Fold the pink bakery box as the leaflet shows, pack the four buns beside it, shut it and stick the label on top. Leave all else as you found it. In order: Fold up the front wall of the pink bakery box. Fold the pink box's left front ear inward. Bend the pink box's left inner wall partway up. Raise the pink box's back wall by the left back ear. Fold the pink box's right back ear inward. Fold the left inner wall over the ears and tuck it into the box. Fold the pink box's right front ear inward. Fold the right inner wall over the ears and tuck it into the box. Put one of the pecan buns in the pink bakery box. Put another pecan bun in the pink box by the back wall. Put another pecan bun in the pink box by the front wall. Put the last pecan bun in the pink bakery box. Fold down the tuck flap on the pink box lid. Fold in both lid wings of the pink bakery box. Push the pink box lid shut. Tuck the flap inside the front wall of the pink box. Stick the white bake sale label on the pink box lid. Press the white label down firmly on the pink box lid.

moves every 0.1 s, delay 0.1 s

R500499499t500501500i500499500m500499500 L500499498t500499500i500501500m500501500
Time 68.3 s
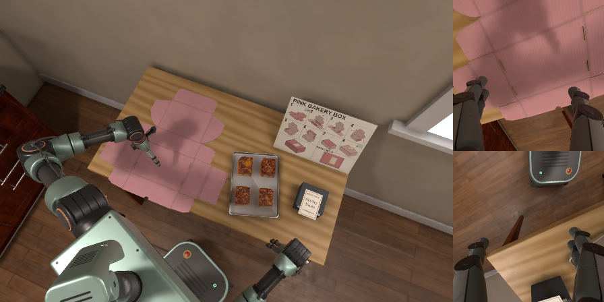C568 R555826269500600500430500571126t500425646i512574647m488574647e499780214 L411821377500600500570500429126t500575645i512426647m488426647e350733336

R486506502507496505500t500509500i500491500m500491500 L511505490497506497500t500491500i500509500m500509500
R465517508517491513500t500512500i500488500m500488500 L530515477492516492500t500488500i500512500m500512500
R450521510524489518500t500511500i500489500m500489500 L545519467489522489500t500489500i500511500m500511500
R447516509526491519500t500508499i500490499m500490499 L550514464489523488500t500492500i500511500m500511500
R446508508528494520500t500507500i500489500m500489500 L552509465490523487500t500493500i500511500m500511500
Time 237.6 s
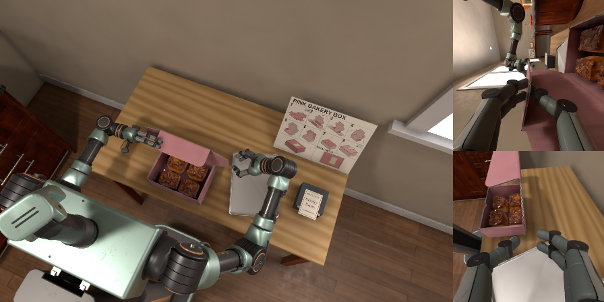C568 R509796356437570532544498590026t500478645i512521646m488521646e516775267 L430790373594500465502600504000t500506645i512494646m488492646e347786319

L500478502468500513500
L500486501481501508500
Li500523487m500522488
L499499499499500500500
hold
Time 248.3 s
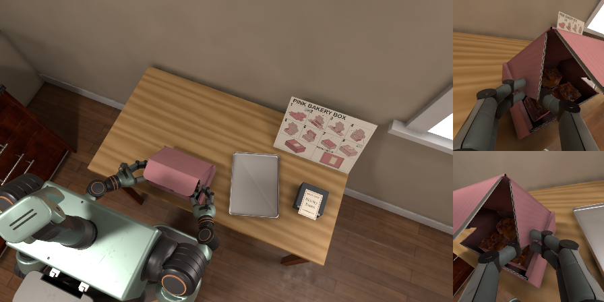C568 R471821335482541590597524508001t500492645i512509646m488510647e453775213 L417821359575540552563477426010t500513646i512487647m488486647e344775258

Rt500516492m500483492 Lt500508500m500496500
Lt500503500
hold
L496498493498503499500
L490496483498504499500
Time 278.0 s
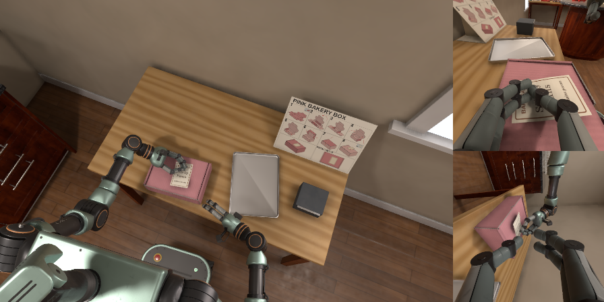C568 R482802313425527560479404517016t500483645i512516647m488516646e516772201 L450825361584550477473501404000t500507645i512497646m488500644e378781301

Lt500499499
hold
hold
hold
hold
hold
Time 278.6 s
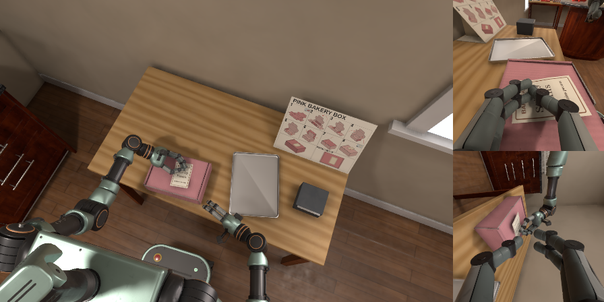C568 R482802313425526561480403516016t500483645i512516647m488516646e517771200 L450825362584550477473501404000t500508645i512498646m488500644e378781301

L499500498t500500499i500500499m500495502
L499495497t500505500i500494500m500489502
L499490498t500511501i500487501m500483503
L498487499501500499500t500513501i500485501m500483501
L492494498506501495500t500509501m500489501
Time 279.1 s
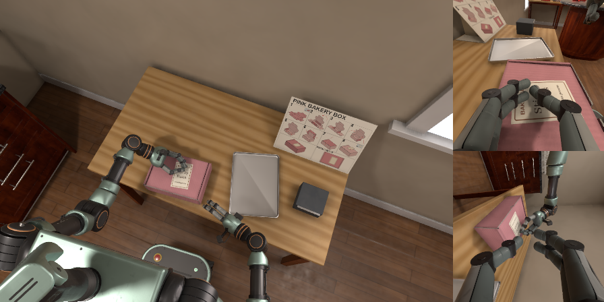C568 R482803313425526561480403516016t500483645i512516647m488516646e517771200 L450824361583550477473500404003t500512645i512493646m488491646e378781300

L486502497510501491500t500504500
L484507497513501489500i500497500
L485508498513500489500
L490511499508500493500t500499500m500501500
L496513499
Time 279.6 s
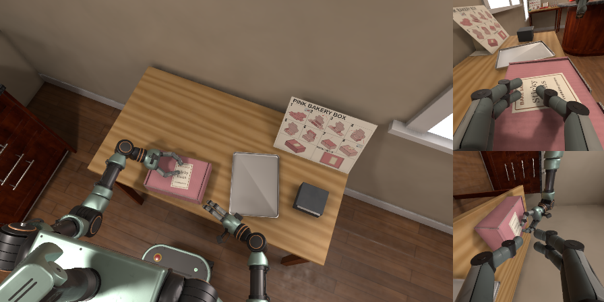C568 R482802313425526561480403516016t500483645i512516647m488516646e517771200 L445824361590541484473521406022t500521645i512482647m488481647e371784295

L500509499
R500500500 L499506498
L499500498
L504494498
L524493495m500501500
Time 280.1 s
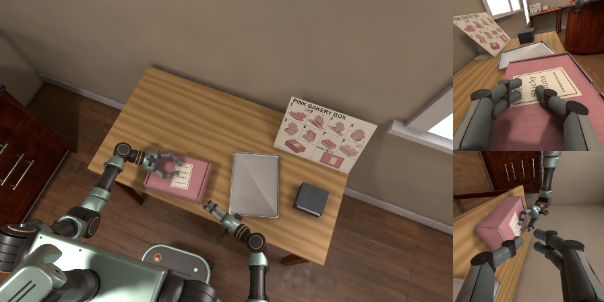C568 R482803313425526561480403516016t500483645i512516647m488516646e517771200 L444826360591539485474525407022t500520645i512481647m488480647e370784295

L541496492
L532504493
L513510496
L500509499
L496506499
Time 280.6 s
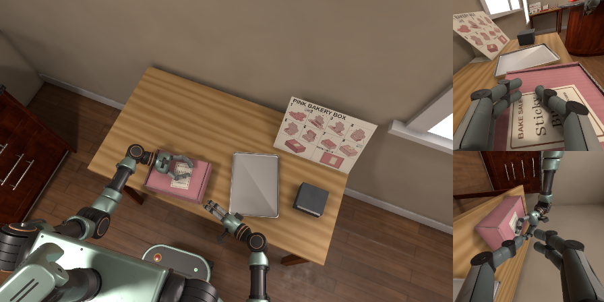C568 R482802313425526561480403516016t500483645i512516647m488516646e517771200 L457826358591539485474524407021t500520645i512481647m488482646e379783295

L497500499
L497494497
L495493482
L493496468
L493504473
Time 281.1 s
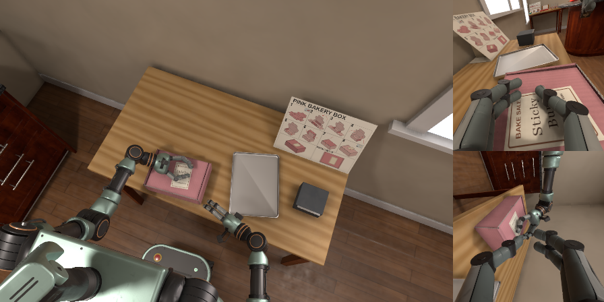C568 R482803314425526561480403516016t500483645i512516647m488516646e517771200 L456825356591540485474524406022t500520645i512481647m488481647e378785290

L497510489
L499509499
L499505501
L499499500
L497493500
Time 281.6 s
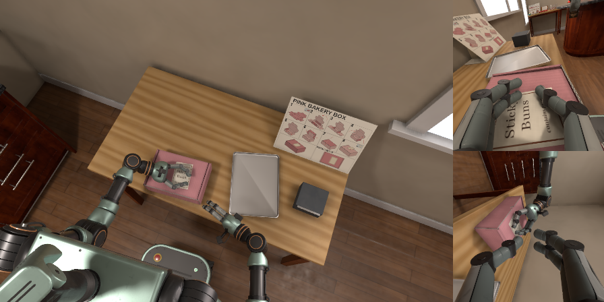C568 R482802313425526561480403516016t500483645i512516647m488516646e517771200 L455827349591539485474525407021t500520645i512481647m488482646e377787284

L487492502
L478496504
L482505502
L492511500
L499508500
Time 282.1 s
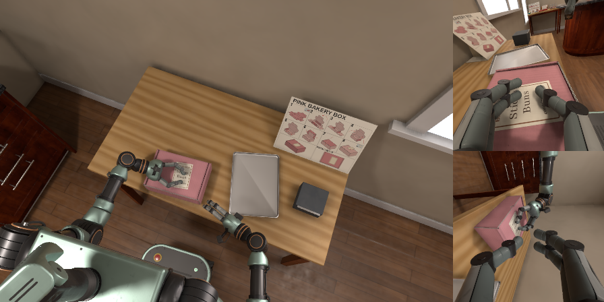C568 R482803313425526561480403516016t500483645i512516647m488516646e517771200 L449826350591540485474523406021t500520645i512481647m488481647e373787284

hold
L499499500
L497493500
L488492502
L479496503
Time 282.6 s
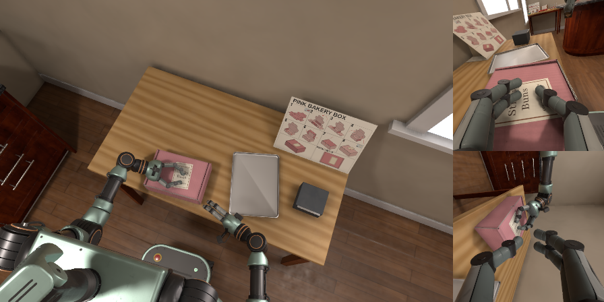C568 R482803313425526561480403516016t500483645i512516647m488516646e517771200 L448826350591539485474524406021t500520645i512481647m488481647e372787284

L482505501
L493511500
L499509500
L500505499
L499499499
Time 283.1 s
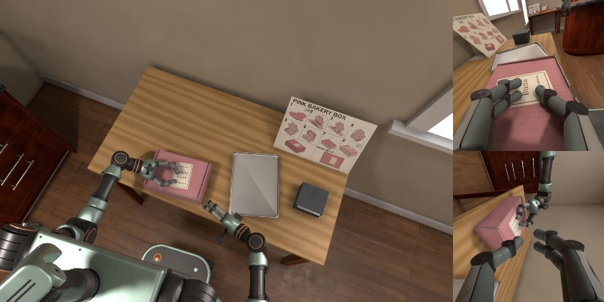C568 R481802313425526561480403516016t500483645i512516647m488516646e517771200 L442827351591539485474524407021t500520645i512481647m488482646e368787286

L499491499
L500480500
L500474499
L499482498
hold
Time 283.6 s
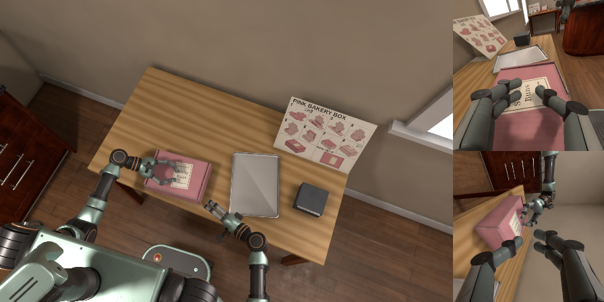C568 R482803313425526561480403516016t500483645i512516647m488516646e517771200 L442820351591540485474523406021t500520645i512481647m488481647e367788284

hold
hold
hold
hold
Rt500492500i500508500m500509500 L483482500t500509500i500492500m500492500
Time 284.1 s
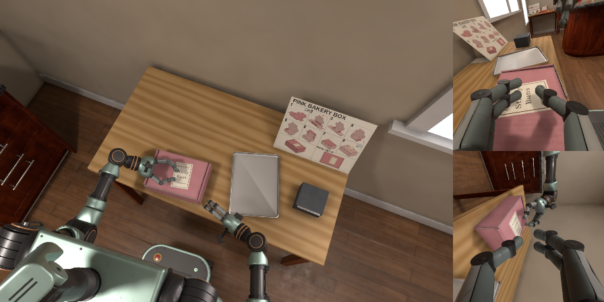C568 R482803313425526561480403516016t500483645i512516647m488516646e517771200 L442819351591540485474523406021t500520645i512481647m488481647e367788284

Rt500483500i500516500m500517500 L466467500t500517500i500483500m500483500
Rt500483500i500517500m500517500 L454466498t500518500i500482500m500482500
L450474495
L446480494
L446485493
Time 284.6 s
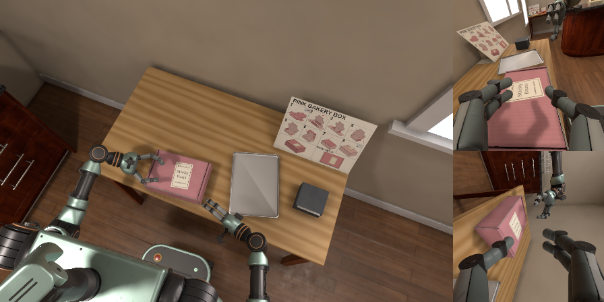C568 R482803313425526561480403516049t500466646i512532647m488532647e517771200 L425806351590540485474524406056t500537645i512465647m488465647e350787283

L445487492
L450488493
L468492496
L489497498
hold
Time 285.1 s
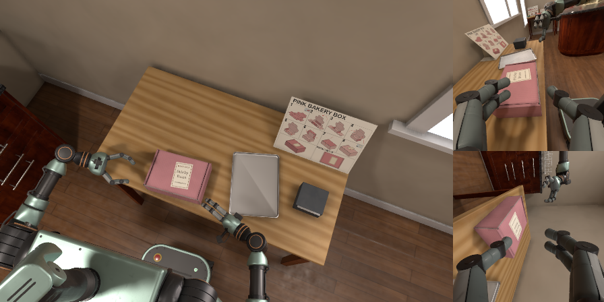C568 R481802313425526561480403516053t500464646i512534647m488534647e517771200 L399800348591540485474524406060t500539645i512463647m488463647e321775282

hold
hold
L499499499
R499498498 L498499499
R499498498
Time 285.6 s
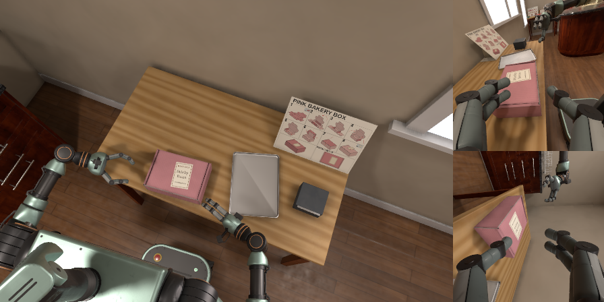C568 R482803313425526561480403516053t500464646i512534647m488534647e517771200 L400800348591539485474523406060t500539645i512463647m488463647e321775281

L499500499
hold
hold
hold
hold
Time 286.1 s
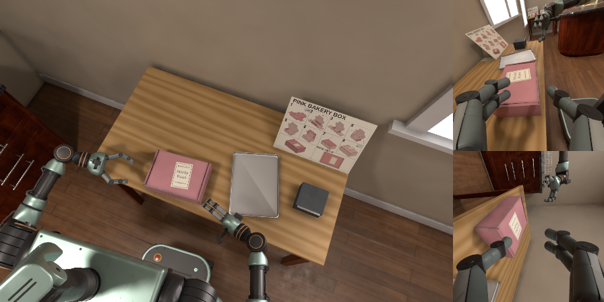C568 R481802313425526561480403516053t500464646i512534647m488534647e517771200 L399800348591539485474523406060t500539645i512463647m488463647e320775281

hold
hold
hold
hold
hold
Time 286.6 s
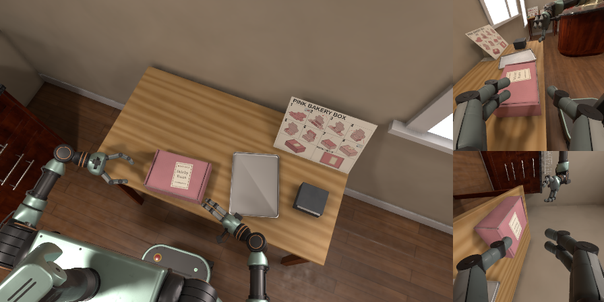C568 R481802313425526561480403516053t500464646i512534647m488534647e517771200 L399800348591539485474523406060t500539645i512463647m488463647e320775282

done
